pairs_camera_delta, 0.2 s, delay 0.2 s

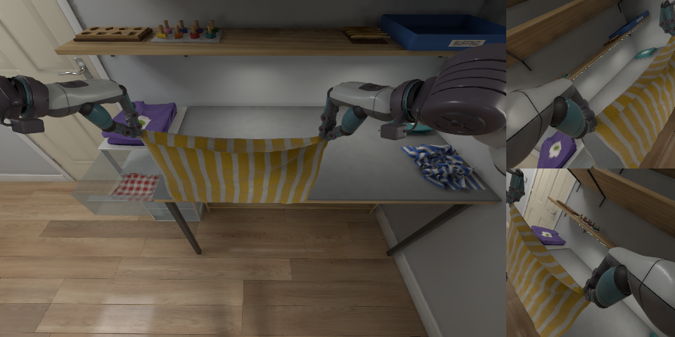R 180 -89 484, -13 43 89, -41 -84 35, 0, tips 19 50 153, 31 58 153, 3 60 154. L -291 -96 488, 13 44 89, -42 84 -35, 0, tips 17 -51 153, 29 -57 153, 3 -61 154. Base. Head 0 49. Camera 1493, 0 -66 -75

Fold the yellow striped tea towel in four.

R: position x=+0 y=+31 z=+33 thumb thumb_x=+7 thumb_y=+37 thumb_z=-18 index index_x=-3 index_y=-22 index_z=-11 middle middle_x=+3 middle_y=-11 middle_z=-6 | L: position x=+0 y=+31 z=+33 thumb thumb_x=+9 thumb_y=-38 thumb_z=-19 index index_x=-2 index_y=+20 index_z=-11 middle middle_x=+4 middle_y=+13 middle_z=-7 | base forward=+0 left=+0 turn_left=+0.0 | head pan=+0.0 tilt=-0.1
